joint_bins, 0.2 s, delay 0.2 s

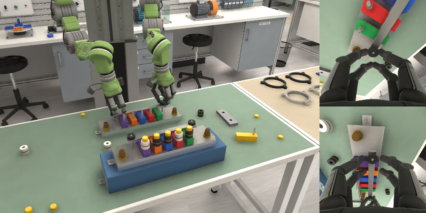R joints -21 -9 51 63 56 -130 -125, 461 -10 81, -4 15 -99, -97 -26 0, 34, tips 19 -25 147, 18 25 146, -18 25 147, -18 -25 146. L joints -4 -32 74 58 43 -133 89, 415 200 82, -9 12 -99, -80 -60 0, 20, tips 19 19 146, 18 -17 146, -18 -4 146, -18 6 146. Torso joints 770. Base. Camera 1433 -18 680, -84 16 -52, 19 98 0

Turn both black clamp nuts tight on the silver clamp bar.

128 128 128 128 128 128 128 69 128 128 128 128 128 128 128 128 128 128 128 128 127 130 112 149 119 139 37 10 128 128 128 128 128 128 128 128 128 128 128 128 128 128 128 128
